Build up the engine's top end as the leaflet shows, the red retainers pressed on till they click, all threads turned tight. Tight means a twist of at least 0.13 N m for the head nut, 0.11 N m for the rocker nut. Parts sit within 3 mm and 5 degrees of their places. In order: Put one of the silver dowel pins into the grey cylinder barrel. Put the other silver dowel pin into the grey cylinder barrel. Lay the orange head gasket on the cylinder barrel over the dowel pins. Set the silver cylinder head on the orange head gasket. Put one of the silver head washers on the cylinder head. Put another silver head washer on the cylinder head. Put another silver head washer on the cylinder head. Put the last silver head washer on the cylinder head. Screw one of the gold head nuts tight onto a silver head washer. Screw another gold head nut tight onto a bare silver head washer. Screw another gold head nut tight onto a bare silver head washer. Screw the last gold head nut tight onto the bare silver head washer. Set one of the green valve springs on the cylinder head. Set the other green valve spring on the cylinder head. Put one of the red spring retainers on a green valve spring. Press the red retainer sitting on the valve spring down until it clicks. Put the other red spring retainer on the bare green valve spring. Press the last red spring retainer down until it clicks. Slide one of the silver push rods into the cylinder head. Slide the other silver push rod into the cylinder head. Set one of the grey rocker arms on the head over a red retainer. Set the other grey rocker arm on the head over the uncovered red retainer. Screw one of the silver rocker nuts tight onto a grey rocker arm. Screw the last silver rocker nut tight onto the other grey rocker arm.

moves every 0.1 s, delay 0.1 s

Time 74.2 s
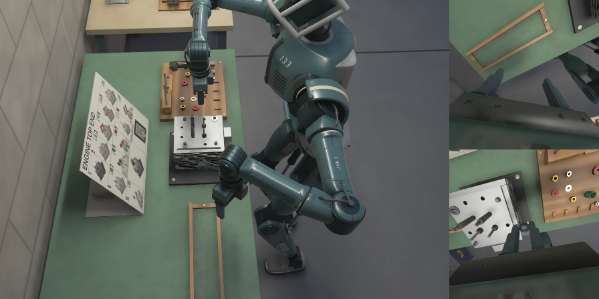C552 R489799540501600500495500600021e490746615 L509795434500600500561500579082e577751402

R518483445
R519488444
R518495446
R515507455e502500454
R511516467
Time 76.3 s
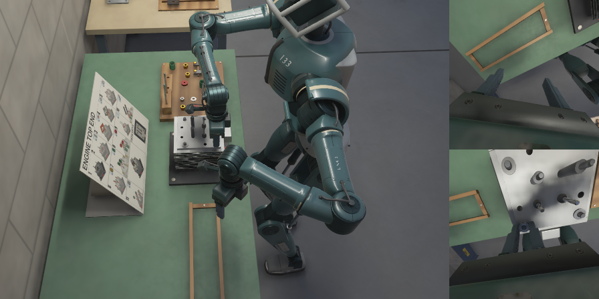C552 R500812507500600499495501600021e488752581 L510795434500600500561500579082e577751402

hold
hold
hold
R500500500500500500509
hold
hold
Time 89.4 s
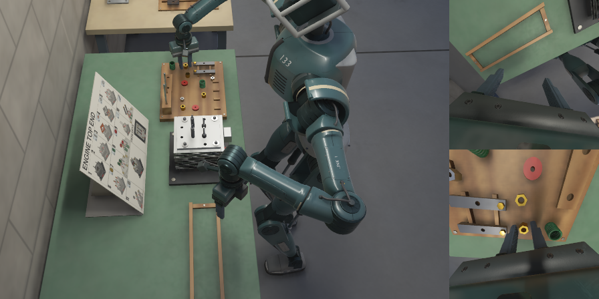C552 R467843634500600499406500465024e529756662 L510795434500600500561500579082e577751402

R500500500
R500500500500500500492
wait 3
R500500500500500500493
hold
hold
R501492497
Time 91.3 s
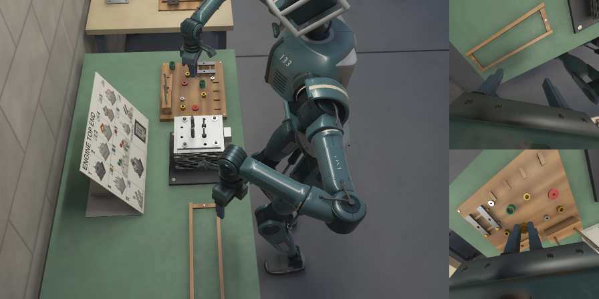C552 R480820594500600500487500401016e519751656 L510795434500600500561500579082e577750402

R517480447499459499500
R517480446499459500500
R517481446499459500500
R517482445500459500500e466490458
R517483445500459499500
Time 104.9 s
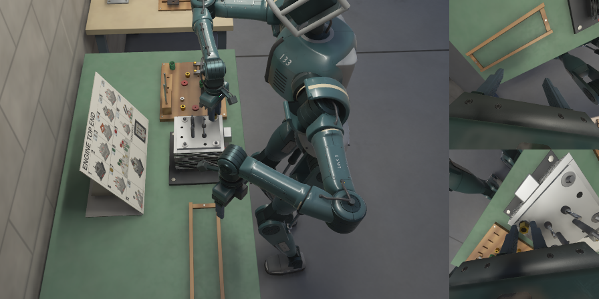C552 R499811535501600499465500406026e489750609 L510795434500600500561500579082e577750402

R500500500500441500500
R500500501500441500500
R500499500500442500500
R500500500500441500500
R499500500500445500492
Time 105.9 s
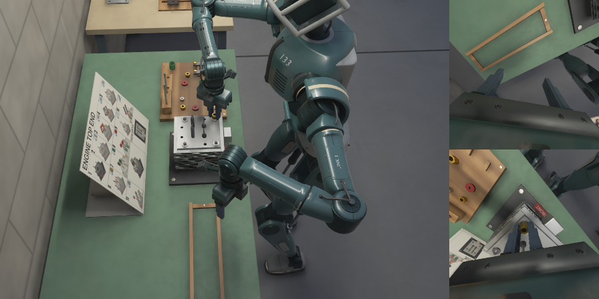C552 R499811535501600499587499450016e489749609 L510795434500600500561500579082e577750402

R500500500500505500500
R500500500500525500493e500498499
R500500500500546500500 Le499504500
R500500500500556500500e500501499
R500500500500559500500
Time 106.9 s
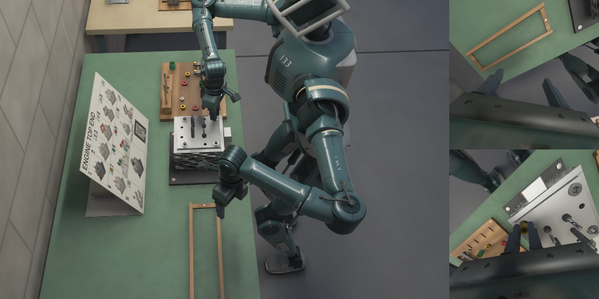C552 R499811535501600499443500418016e489751609 L510795434500600500561500579082e577751402

R500500500500559500500e500502500
R500500500500559500500
R500500500500559500500
R500500500500559500500
R500500500500559500500e500501501
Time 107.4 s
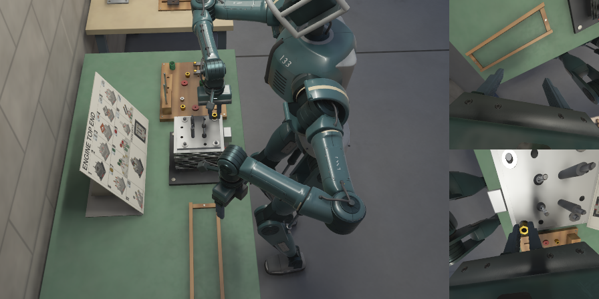C552 R499811535501600500401501513016e489754609 L510795434500600500561500579082e577751402

R500500500500559500500
R500500500500559500500
R500500500500558500500
R500500500500559500500
R500500500500559500500e500502501
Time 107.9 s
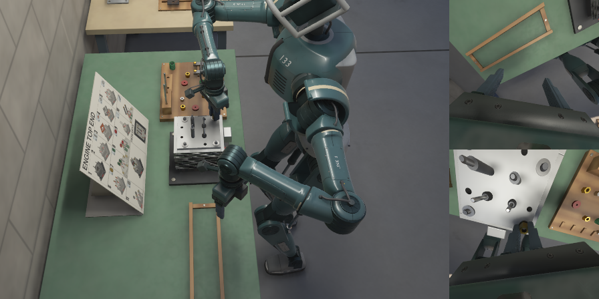C552 R498811535501600500465501594016e489756609 L510795434500600500561500579082e577751402

R500500500500559500500
R500500501500558500500
R500500501500560500500
R501500500500559500500
R501500500500555500510e501504500
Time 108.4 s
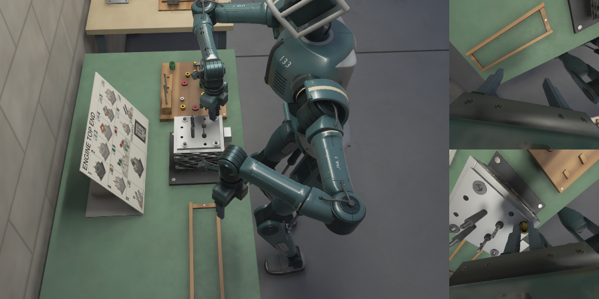C552 R498811535501600499567500574016e489759609 L510795434500600500561500579082e577751402

R501500500500535500500
R500500500500513500500
hold
hold
hold
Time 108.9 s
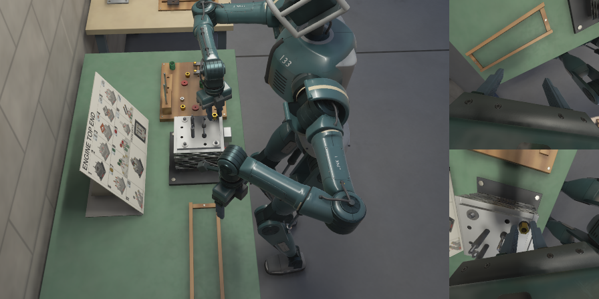C552 R499811535501600499587499550026e490759609 L510795434500600500561500579082e577751402

R500500500500476500500
R500500500500451500500
R500500500500441500500
R500500500500441500500
R500500500500442500500e499493499
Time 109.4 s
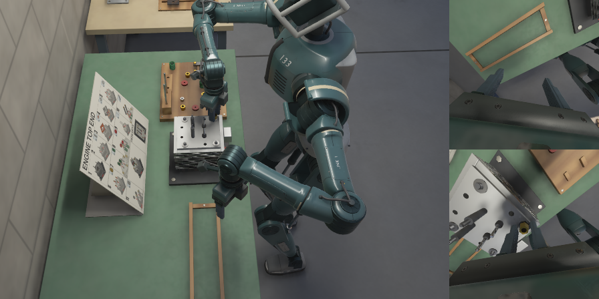C552 R499811535501600500526500596026e489757609 L510795434500600500561500579082e577751402

R500500499500441500500
R500500499500441500500
R500500500500441500500
R500500500500442500500e499492501
R500500500500441500500
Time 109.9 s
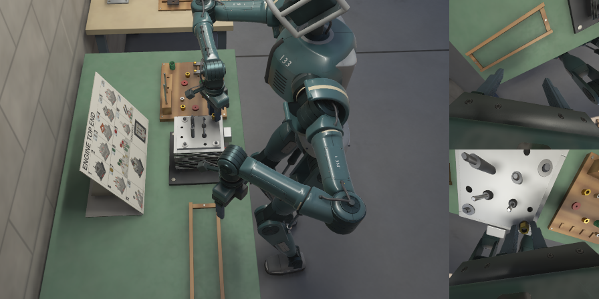C552 R499811535501600500427501568026e489754609 L510795434500600500561500579082e577751402

R500500500500440500500
R501500500500441500500
R500500500500442500500
R500500500500441500500
R500500500500440500500
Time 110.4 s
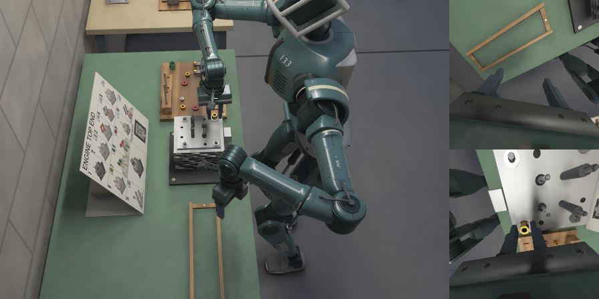C552 R499811535501600499406501466026e489752609 L510795434500600500561500579082e577751402

R500499500500441500500e500494499
R500499500500442500500 Le499500500
R500500500500442500500e499494501
R501501501500441500500
R500499500500442500500
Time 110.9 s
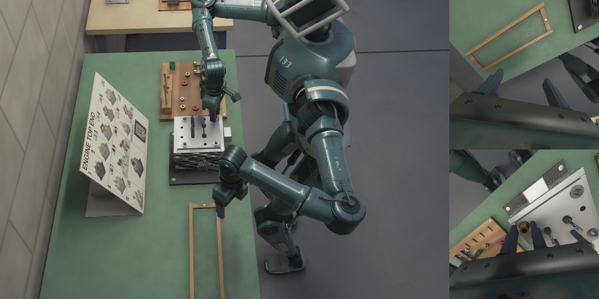C552 R499811535501600499487499401026e488750609 L510795434500600500561500579082e577752402

R500500500500442500500
R500500500500441500500e500496500
R500500501500441500500
R500501501500445500492
R500501500500465500500
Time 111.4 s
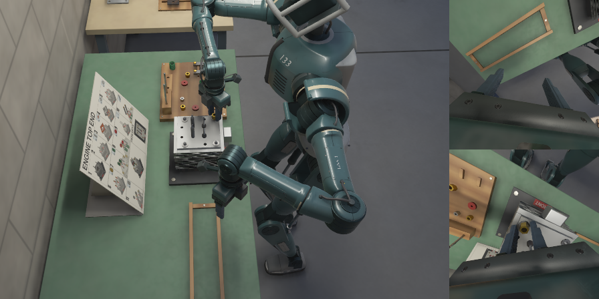C552 R499811535501600500580499440026e488749609 L510795434500600500561500579082e577750402

R500500499500486500492
R500499500500498500492
hold
hold
R500499500499504500500
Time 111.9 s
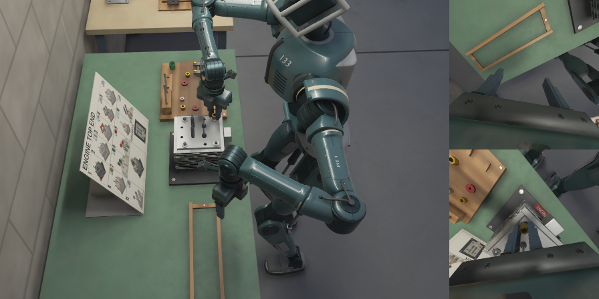C552 R499811535501600500586499450016e488749609 L510795434500600500561500579082e577750402

R500500500500524500493
R500500500500546500500e500500499
R500500499500556500500
R500500500500559500500
R500500500500560500500
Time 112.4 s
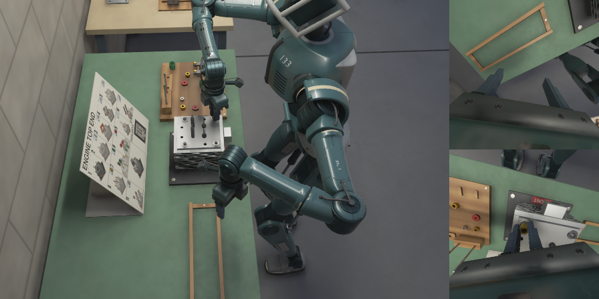C552 R499811535501600499526499403016e488750609 L510795434500600500561500579082e577751402

R500500500500558500500e500501500
R500500500500559500500
R499500500500559500500
R499500500500559500500
R499500500500559500500e500502500
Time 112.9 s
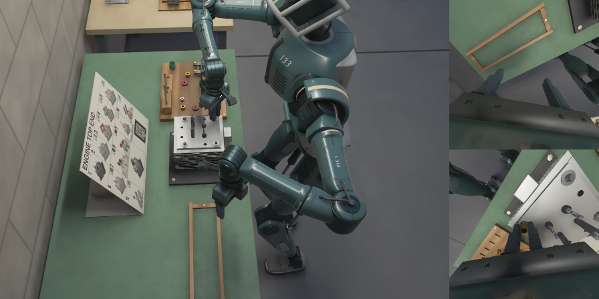C552 R499811534501600499426500432016e489752609 L510795434500600500561500579082e577750402

R500500500500559500500
R500500501500558500500
R500500501500558500500
R500500501500560500500e500501502
R500500501500559500500
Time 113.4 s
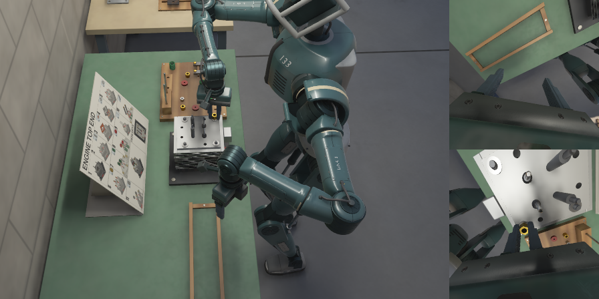C552 R499811534501600499406501534016e489753609 L510795434500600500561500579082e577751402

R500500501500559500500
R500500501500558500500
R501500501500559500500
R501500501500559500500
R501500501500559500500e501504500
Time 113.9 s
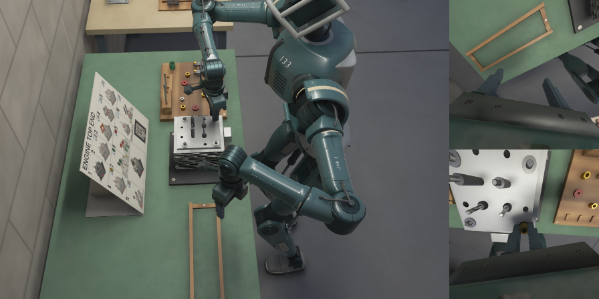C552 R498811535501600500487501599016e489757609 L509795434500600500561500579082e577751402

R501500501500559500500
R501500500500559500500
R501500500500559500500e500503501
R501500500500555500510
R501500500500534500500
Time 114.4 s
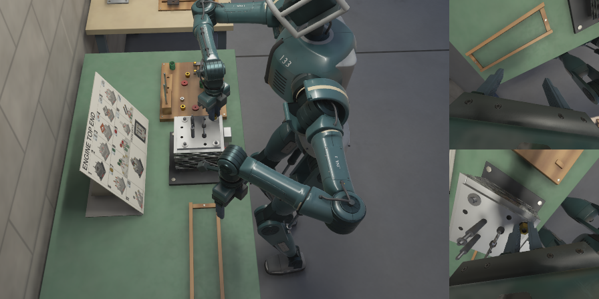C552 R498811535501600500581499559016e489759609 L510795434500600500561500579082e577751402

R501499500500513500500
hold
R500500500
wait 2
R500500500500476500500
R500500500500453500500
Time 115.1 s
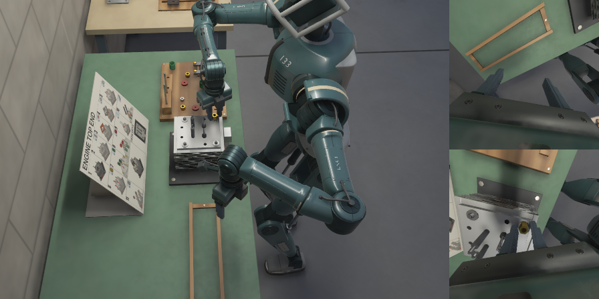C552 R499811535501600500585499553026e489759609 L510795434500600500561500579082e577751402

R500500500500444500500
R500500499500444500500
R499500499500444500500e499493500
R499500500500443500500
R500500500500443500500
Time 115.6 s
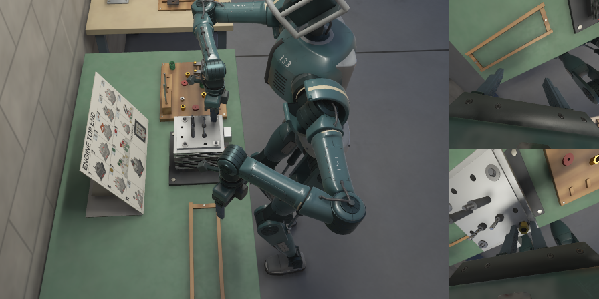C552 R498811535501600500498500600026e489756609 L510795434500600500561500579082e577751402

R501500500500444499500
R500500499500443500500
R500500500500444500500e499492500
R500500500500443500500
R500500500500444500500
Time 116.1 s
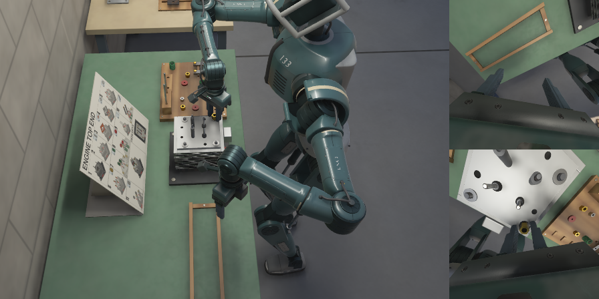C552 R499811535501600499413501548026e489753609 L510795434500600500561500579082e577751402

R500500500500444500500
R500500500500443500500
R500500500500443500500
R501500500500444500500e500495498
R501500500500444501500 Le501499500
